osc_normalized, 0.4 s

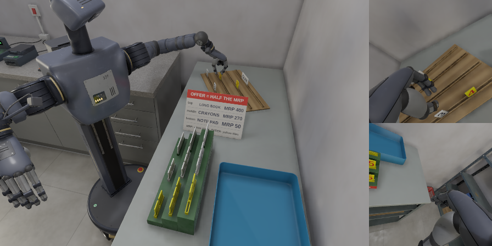R 369 -360 1155, 0 0 -100, 98 -17 0, 96, tips 15 -12 123, 21 106 124, 4 106 125, -13 107 122, -28 104 102. L 246 651 1019, 2 2 -100, -68 -74 -2, 15, tips 15 -32 124, 24 -62 126, 7 -62 126, -10 -40 66, -21 -39 59. Base. Camera 884 -344 1641, -51 55 -66, 74 67 -1

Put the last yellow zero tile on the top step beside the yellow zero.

[0.000, 0.000, 0.000, 0.000, 0.000, 0.000, -1.00, 0.000, 0.000, 0.000, 0.000, 0.000, 0.000, 0.000, 0.000, 0.000, 0.000, 0.000, 0.000, 0.000, 0.000, 0.000, -0.278, 0.510, -0.185, 0.000, 0.004, 0.065, 0.67, 0.000, 0.000, 0.000, 0.000, 0.000, 0.000, 0.000, 0.000, 0.000, 0.000, 0.000, 0.000, 0.000, 0.000, 0.000, 0.000, 0.000, 0.000]
